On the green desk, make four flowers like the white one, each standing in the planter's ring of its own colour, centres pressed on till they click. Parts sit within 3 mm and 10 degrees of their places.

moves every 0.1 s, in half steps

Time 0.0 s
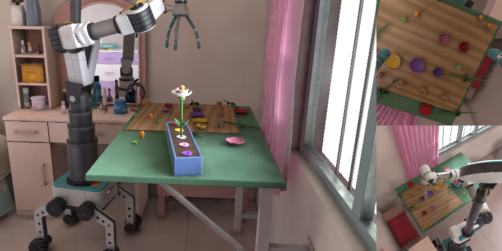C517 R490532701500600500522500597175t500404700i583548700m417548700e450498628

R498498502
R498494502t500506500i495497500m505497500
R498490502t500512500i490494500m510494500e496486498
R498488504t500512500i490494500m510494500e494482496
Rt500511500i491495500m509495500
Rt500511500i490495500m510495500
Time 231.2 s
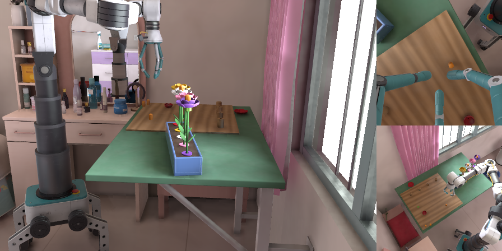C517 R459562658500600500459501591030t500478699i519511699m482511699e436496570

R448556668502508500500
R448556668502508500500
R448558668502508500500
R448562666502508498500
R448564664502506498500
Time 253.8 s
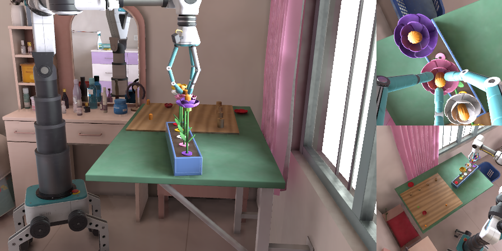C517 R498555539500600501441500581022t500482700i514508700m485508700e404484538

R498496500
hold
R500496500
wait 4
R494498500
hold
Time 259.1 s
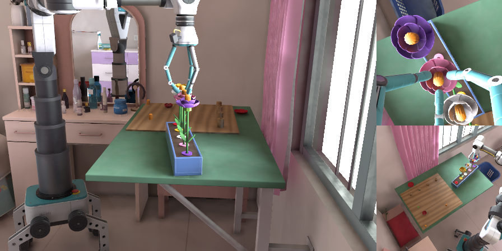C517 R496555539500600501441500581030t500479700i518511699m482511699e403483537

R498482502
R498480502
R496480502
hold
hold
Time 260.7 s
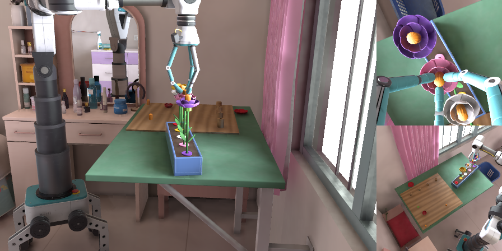C517 R497555539500600500441500581018t500485699i513508699m487508699e404484538

R494498498t500506498i491495497m508495497
Rt500499500i500500501m499500500
R494496500i502501501m498502501
Ri503502501m497502502
Rm499501501
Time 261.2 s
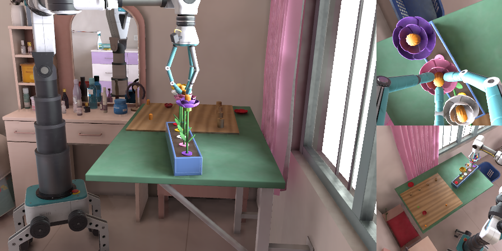C517 R497555538500600500441500581019t500484699i514508700m486508699e403484537

Ri501500500
Ri499500500
hold
Ri499500500
hold
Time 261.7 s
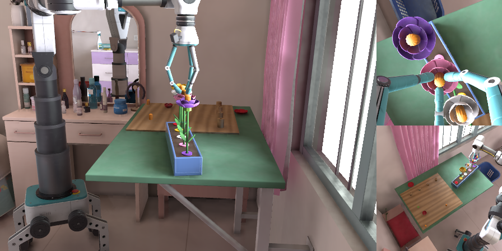C517 R497555538500600500441500581020t500484699i514508700m486508700e403484537

hold
hold
hold
hold
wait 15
Rt500496500i504502500m497502500
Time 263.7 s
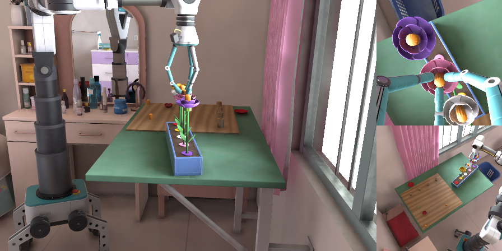C517 R497555538500600500441500581020t500484699i514508700m486508700e403484537

hold
hold
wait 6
R496492502
R496486502
R496478502
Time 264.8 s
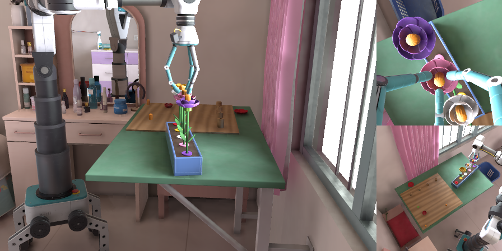C517 R497555538500600500441500581028t500480699i518510700m483510700e403484537

R496474500
hold
R498486502
R498492502
hold
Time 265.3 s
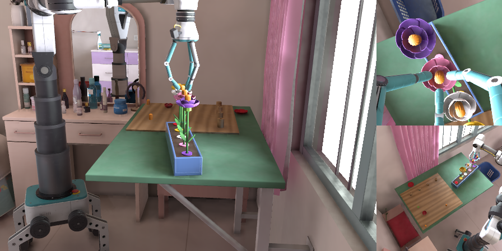C517 R497552538500600500441500581028t500480699i518510700m483510700e403483537

hold
hold
R497482490
R500470474
R504466450
R505472427
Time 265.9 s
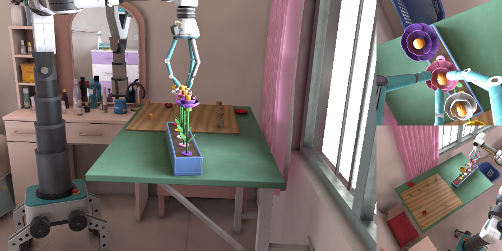C517 R497549535500600500441500581028t500480699i518510700m483510700e404483538

R508488413
R507504411
R507522427
R502534448
R500538472
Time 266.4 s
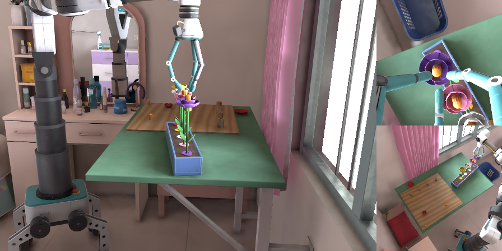C517 R499550520500600501441499581028t500480699i518510700m483510700e408485540

R497534486t500503500i497498500m503498500
R496524496i497498499m504497499
Rt500506498i491495497m509494497
R496504500t500501500i499500500m501499500
Rt500503499i496498499m504498499
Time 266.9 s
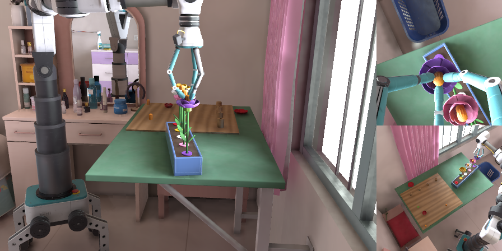C517 R499555518500600500441500581016t500484698i512507698m489506698e408486541

Rt500506498i492495497m508496497
Rt500510497i487492495m513493495
R496496500i490494496m511494496
hold
Rt500507498i491494497m509495497
